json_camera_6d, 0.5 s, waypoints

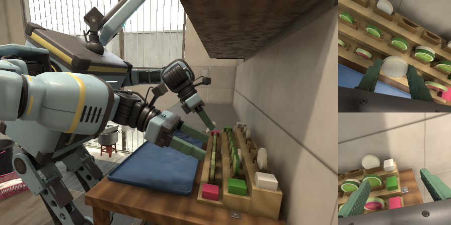R 75 73 404, 90 41 -17, -27 20 -94, 90. L 143 44 627, 58 81 5, -5 10 -99, 46. Base. Camera 310, 3 -98 -21
{"right": {"position": [0.075, 0.073, 0.404], "rotation": [0.351, -0.889, -0.294, -0.274, 0.203, -0.940], "gripper": 0.090}, "left": {"position": [0.143, 0.044, 0.627], "rotation": [0.814, -0.572, -0.099, -0.052, 0.098, -0.994], "gripper": 0.046}, "base": [0.000, 0.000, 0.000]}

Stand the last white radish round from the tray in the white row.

{"right": {"position": [0.075, 0.055, 0.375], "rotation": [0.349, -0.890, -0.292, -0.274, 0.202, -0.940], "gripper": 0.090}, "left": {"position": [0.257, 0.063, 0.599], "rotation": [0.433, -0.862, -0.265, -0.241, 0.172, -0.955], "gripper": 0.044}, "base": [0.000, 0.000, 0.000]}
